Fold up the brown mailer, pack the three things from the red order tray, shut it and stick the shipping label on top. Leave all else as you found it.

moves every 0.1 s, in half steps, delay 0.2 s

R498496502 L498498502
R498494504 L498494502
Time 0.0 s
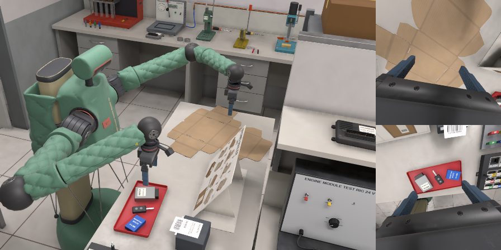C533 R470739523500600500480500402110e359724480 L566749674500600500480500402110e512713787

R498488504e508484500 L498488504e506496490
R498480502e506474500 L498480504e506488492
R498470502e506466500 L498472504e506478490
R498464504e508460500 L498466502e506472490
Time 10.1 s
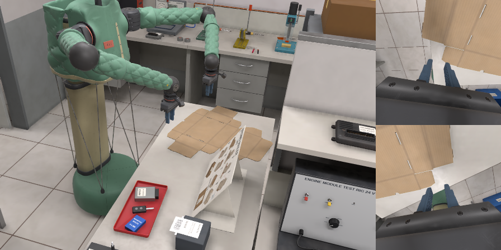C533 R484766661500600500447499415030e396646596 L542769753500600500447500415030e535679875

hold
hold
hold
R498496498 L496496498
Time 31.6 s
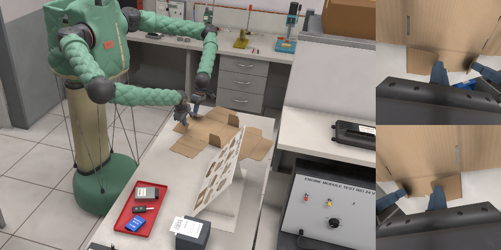C533 R505785690515595527451531418000e410682599 L520785717484595473450469419001e539700854

R511504400488500508500e498492498 L519490481498538490516
R483512395490500508500e476498487 L517492479498538490500
R465514395490500506500e463504481 L515492482498538490509
R456516392490500506500e455506478 L515490482498538490500
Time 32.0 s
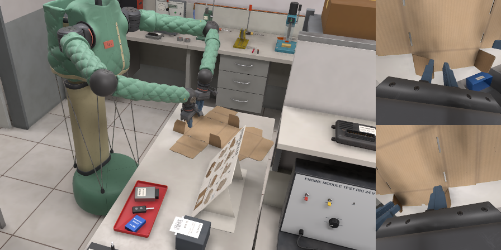C533 R512781674509598516450518416000e411675599 L525780716486597478431475433024e541696850

R455514398490500506500e461506483 L515492484498536490508
R457516397490500506500e464508485 L517492485496536490500
R459516395490500506500e466504487 L519492483496536490508
R459516397490500506500e470502489 L517496481498536490500
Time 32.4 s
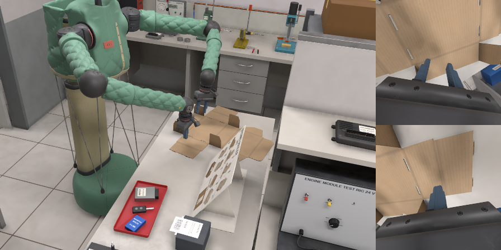C533 R505785651504599509449510414000e401675594 L528779712487597481413480455041e542694845

R461516403490500506500 L515500480498538490508
R472510437 L513502480498538492500
L511506480498536492508
R498496502498500500500 L509510478496536492500
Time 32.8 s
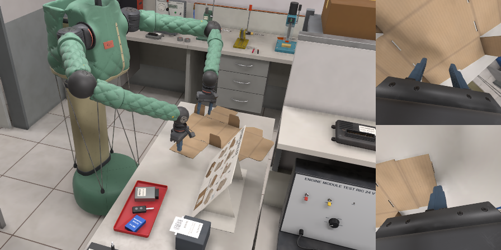C533 R497789628500600502449502414000e391674590 L532779708489598482403486481057e543693840

L509514480496538492507
L507516480498538492500e501510456
L505516478498538492508e501508456
L507516476496538492500e501508458
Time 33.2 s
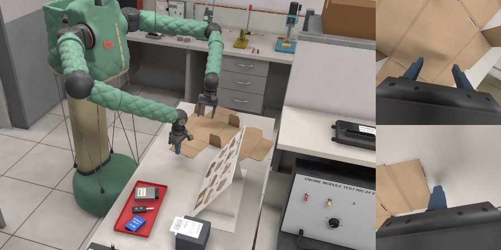C533 R496790626500600501449501414000e389674590 L535781703490598484401491509072e544694835

L505518478496536494508
L507516476498536494500
L505514478498536492500
L502508488498522494500
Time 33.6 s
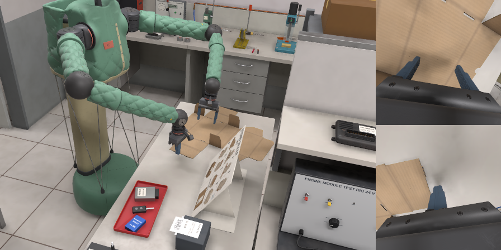C533 R496790626500600501449501414000e389674590 L537786698491598485407497536088e544695828

hold
hold
hold
hold
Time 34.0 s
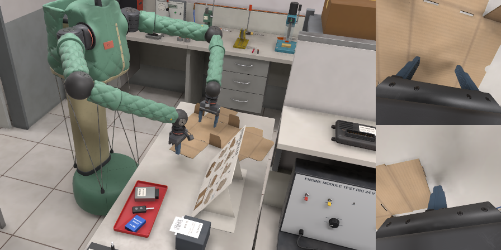C533 R496790626500600501449501414000e389674590 L538788695492599486414500551088e544696824

hold
R500496504 L500498504
R500496506
hold
hold
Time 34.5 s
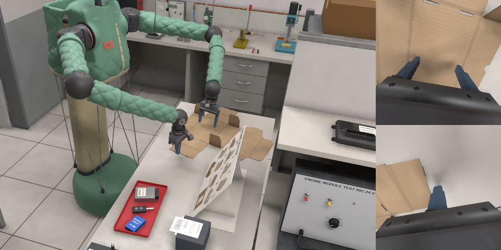C533 R496790626500600501449501414000e389674590 L538788695492599485414500551088e544696825

hold
R502512506 L502518504500502500500
R504524512500502500500 L506538506
R505528516 L506538506500502500500
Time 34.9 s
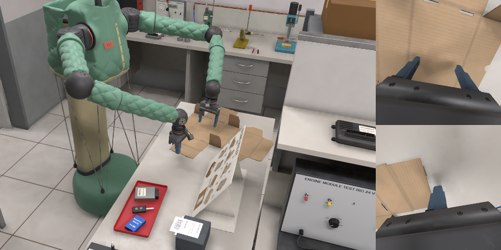C533 R496790626500600501449501414000e389674590 L538788695492599485414500551088e544696825

R508518514 L502520502
R507508516e532508511 L498518502
R507496516e530504511 L498526502e497516482
R509470516e520494507 L498528504
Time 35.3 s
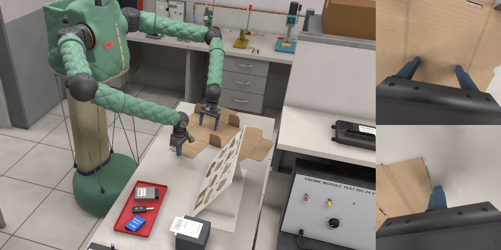C533 R498795629500600501448501414000e393677591 L539794696491599486415500552088e544699824

R511446520504500498500
R519440531514500490500
R525446541525500485500 L496528502
R528464547533500479500
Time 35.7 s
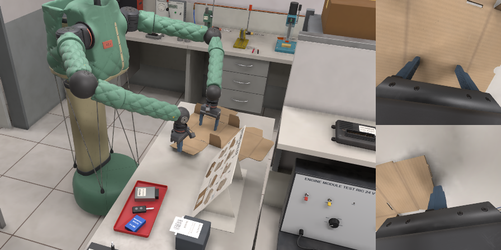C533 R499788631501600502448502415000e394674592 L539794696492599486415500552088e544699823

R530484549535500477500e478538493
R534506553535500477500e488554498
R534524555533500479500e498568502
R523526535520500487500
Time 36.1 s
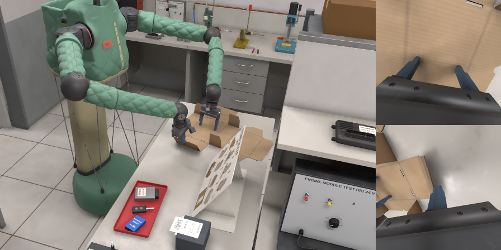C533 R504781640514596524450528418000e387677589 L539794696492599486415500552088e544699823

R511522520
R509494518
R511464522498500502500
R513448526494500504500
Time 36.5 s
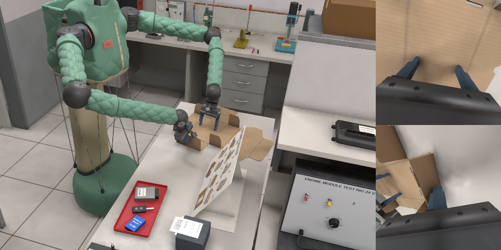C533 R508786646521591535453541422000e386686589 L539794696491599486415500552088e544699823

R517448533490500506500e542462511
R521454537490500506500
R523458539488500508500
R525466541488500508500
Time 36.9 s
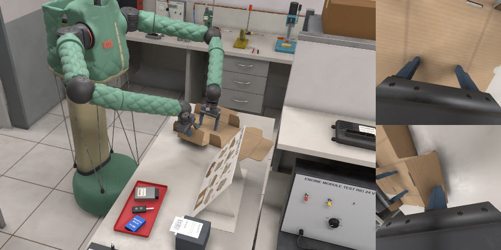C533 R511777652518593531451536420000e391680590 L539794696492599486415500552088e544699823

R527470545488500508500
R528478547492500506500e565480528
R525478545494500504500
R491470524494500504500
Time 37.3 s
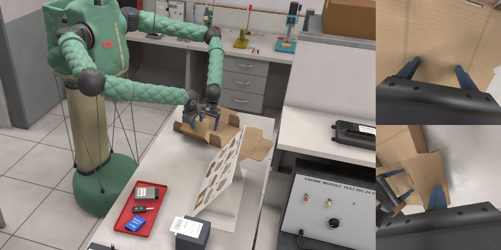C533 R516771660513597523450526418000e401674595 L539794696491599486415500552088e544699823

R454460502494500504500
R434452486494500504500
R430454490492500506500e460464487
R439484518492500506500e488478498
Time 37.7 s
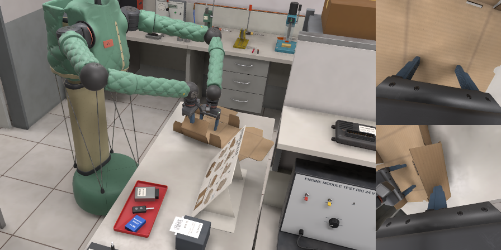C533 R512764664511598518449521417000e404668596 L539794696491599486415500552088e544698823

R446516548490500508500e518494509
R448534564490500508500e530502511
R448536566490500508500e534506513
R448534566490500508500e541508517
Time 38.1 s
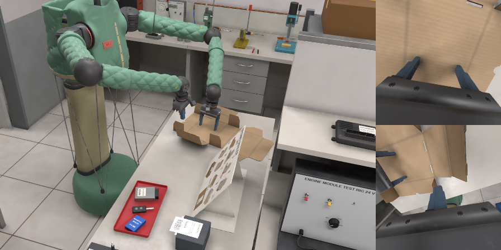C533 R500763669507599511448513416000e399662595 L539794696491599486415500552088e544699823

R446534566490500508500e541510517
R448532564492500506500e545510522
R452530560492500506500
R469518539
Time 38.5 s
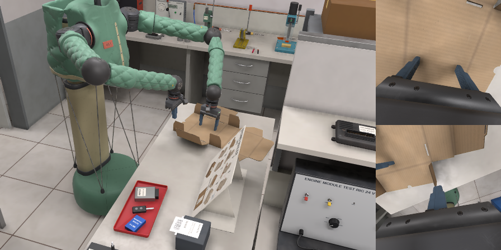C533 R488771682502600504448504415000e406662598 L539794696491599486415500552088e544699823

hold
hold
hold
hold
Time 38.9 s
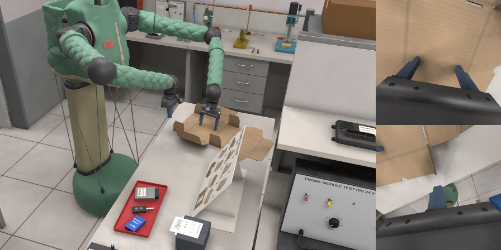C533 R483774689500600501447501415000e412663600 L539794696491599486415500552088e544699823

R500518498500498500500
R502538498
R504548498
R506546496e518532509
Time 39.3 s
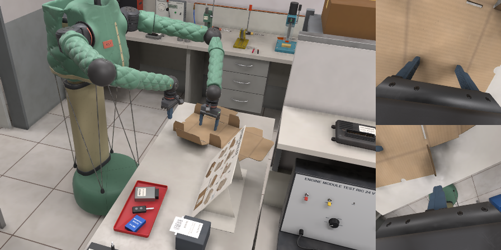C533 R483777688500600501448501415000e412664600 L539794696491599486415500552088e544699823

R514532488e516520509
R521514485
R518498487
R512488492
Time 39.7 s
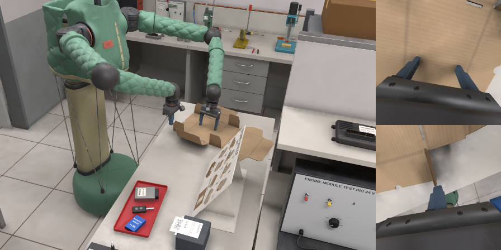C533 R486785686500600501448501415000e414670601 L539794696491599486415500552088e544699823

R514480490
R522474487
R531468479
R539466475
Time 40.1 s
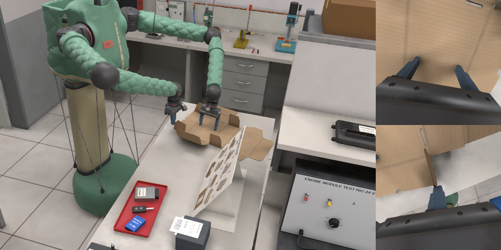C533 R488783685500600501448501414000e414669601 L539794696491599486415500552088e544699823

R545472471e512486508
R549478468
R549490466
R551500466
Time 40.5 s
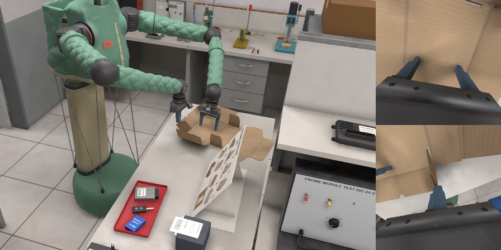C533 R496776680500600501448501414000e414665602 L539794696492599486414500552088e544699823

R549512468498500500500
R547516470e528516515
R547498474
R551476476
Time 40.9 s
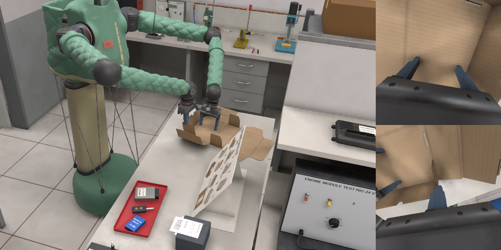C533 R507776674500600501448501414000e417666603 L539794696491599486414500552088e544699823

R563476468
R571490456e535516521
R576500448e541520525
R580498447e543524527
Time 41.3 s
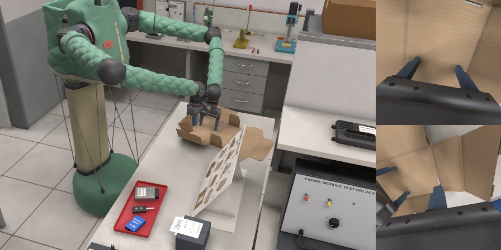C533 R519773668499600501448500414000e421666606 L539794696491599486414500552088e544699823

R578502449e541532527
R578502449e545534532
R578502449e547534536
R578500449e549534540
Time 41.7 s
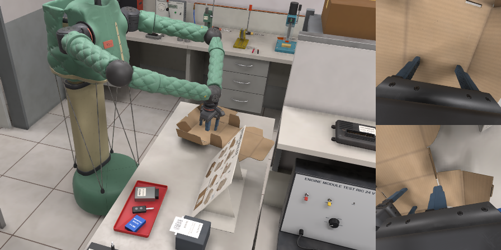C533 R537774656499600501448500414000e428669610 L539794696491599486414500552088e544699823

R578500447e555536544
R572500450e554536548
R543500469
R512500490
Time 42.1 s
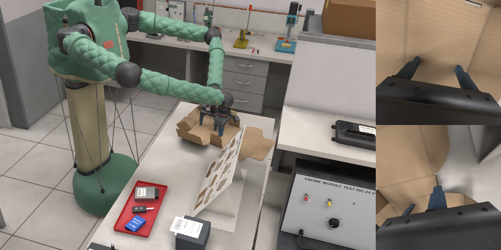C533 R554774645499600501448500414000e437674618 L539794696491599486414500552088e544699823

hold
hold
hold
hold
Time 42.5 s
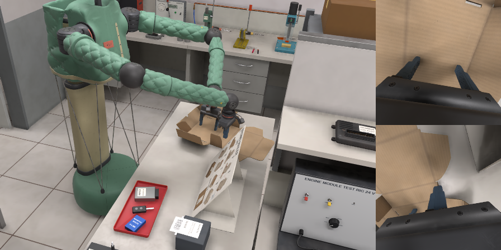C533 R558774643500600501448500414000e440676621 L539794696491599486414500552088e544699824

R498500498
hold
hold
R498498500
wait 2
R498518502
R498538502500498500500
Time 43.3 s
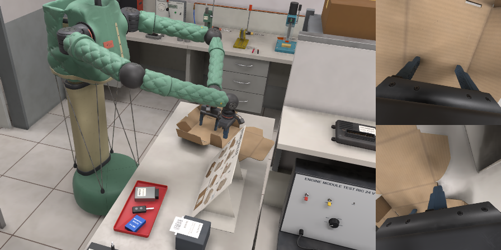C533 R558775643500600500448500414000e440676621 L539794696491599486414500552088e544699824

R498550504
R498544504e515540519
R486532510e508526510
R476512513500500498500e500508500
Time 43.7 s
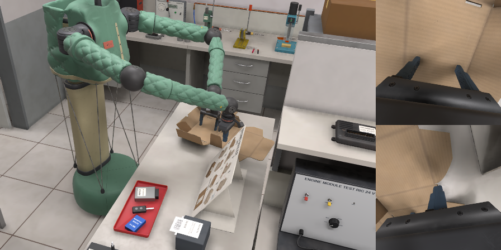C533 R558781643499600500449500414000e441681622 L539794696491599486414500552088e544699824

R476498511e494506496
R482490509498500496500e500504498
R484482511496500496500
R478478513496500494500
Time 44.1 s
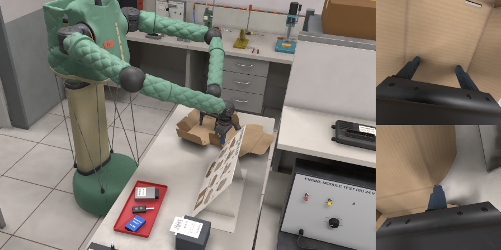C533 R555786645501600500449501414000e439681620 L539794696491599486414500552088e544699824

R471474517496500494500
R465474519494498492500
R461476525494498490500
R457482525494500490500e480478485
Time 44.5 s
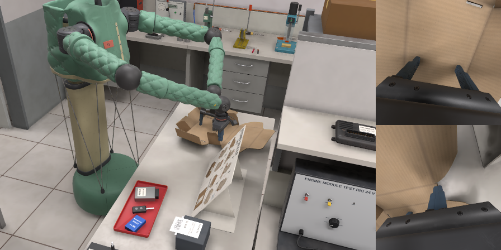C533 R552781647507600497449500414000e436676616 L539794696491599486415500553088e544699824

R455486527494500492500
R451492528494500492500
R453502528494500490500
R453508526494500490500
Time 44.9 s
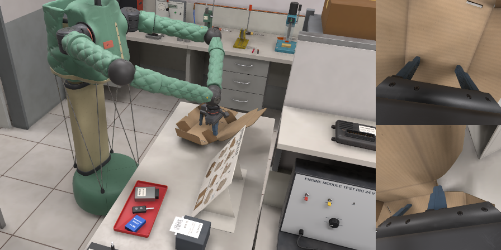C533 R545775651516598491449501414000e429668612 L539794696491599486415500553088e544699824

R455516527492500490500e488500492
R459522525492500492500e498504498 L496522502
R471520515496500496500e502512500 L496490502500498500500
Re502514500 L496452508502496498480
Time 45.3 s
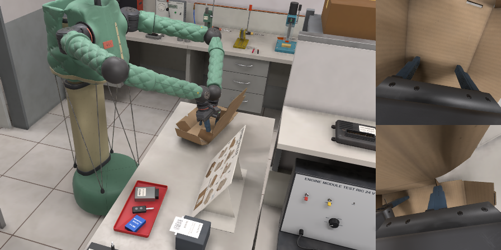C533 R536774657525596486449501414000e424664608 L539794696491599486415500553088e544699823

L491420526504496496500
L484408548508498492461
L482416561514500490500
L482420565514500490481e503448526
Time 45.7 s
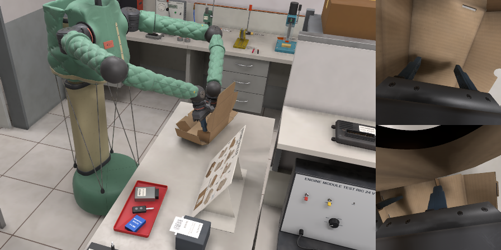C533 R533776659527595485449501414000e423663607 L539786698493599488414500551072e544694826

L488432568514498492500
R498510498 L494446574512496494489
L503468582508494498500
L513488584504492500500
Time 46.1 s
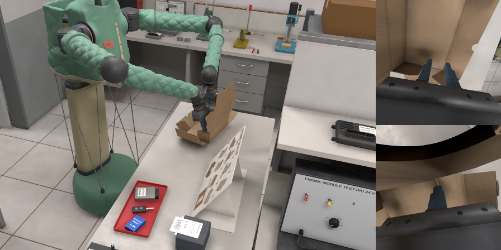C533 R532776659527595485449501414000e423664607 L535770712499600497414501550031e545683836

L510498556e493500542
L503498522e500498510
hold
hold
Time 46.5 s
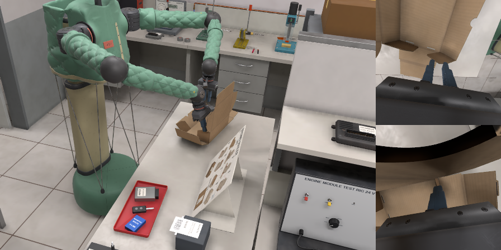C533 R532776659526595485449501414000e423663607 L537766728500600500411500546020e543680850

hold
hold
R496512500 L500514504500508500500
R494512502 L500526506500514500500
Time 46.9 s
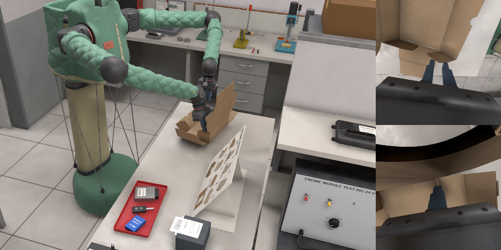C533 R532776659527595485449501414000e422664607 L537766727500600500412500547020e543679850

L500530504500512500500
L502524498
L519518485
L535512475
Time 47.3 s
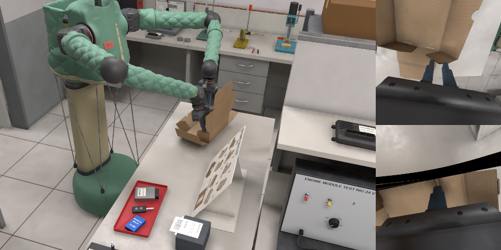C533 R532776659526595485449501414000e422664607 L537770729500600500415500553020e543681850

L541516471e505512460
L541522471e507512458
L539528473e505516460
L533530477e503526466
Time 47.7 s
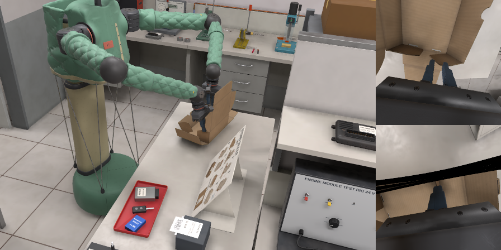C533 R532776659527595485449501414000e423664607 L544773724500600500415500553020e543683846

L518532487e503518468
L504532496e501522480
L496524502e500520488
hold
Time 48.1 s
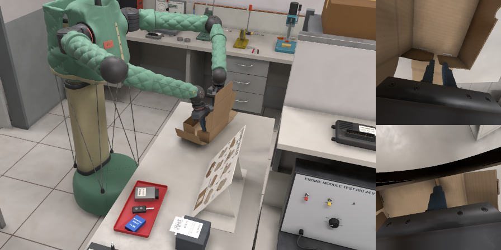C533 R532776659526595485449501414000e422664607 L551777720500600500415500553019e544684840

hold
hold
R496482494 L494516502500500500506
R490460488500500500500
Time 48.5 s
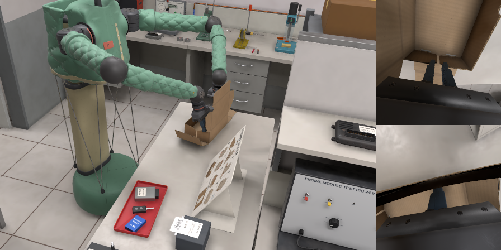C533 R532776659527595485449501414000e422664607 L552778720500600500415500553018e544685840

R475452477512498498500e457490475 L494516502
R453460466526496499500e423504455
R443466458532496499500e408520449
R443468456532496497500e408528453
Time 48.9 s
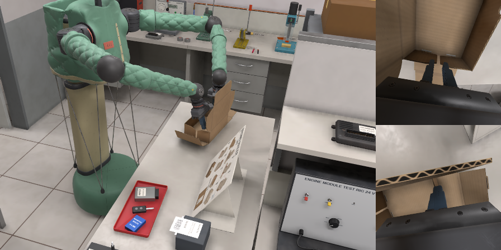C533 R530770657527596488450503414000e417662604 L552778719501600499415501553021e544685840

R443468460534496497500e405532457
R445472460532496499500e409536463
R452490452526496501500e429538474
R462508447520498501500e449542482
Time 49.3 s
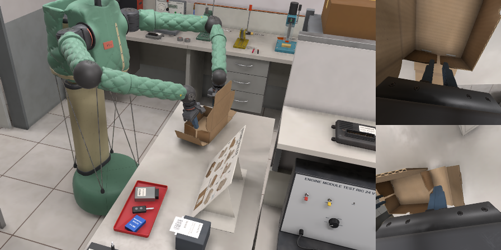C533 R518764648528595512452524415000e396665593 L552778719501600500415501553021e544685841

R464520443518498501500e456542487
R466520445516496501500
R479510467510498500500
hold
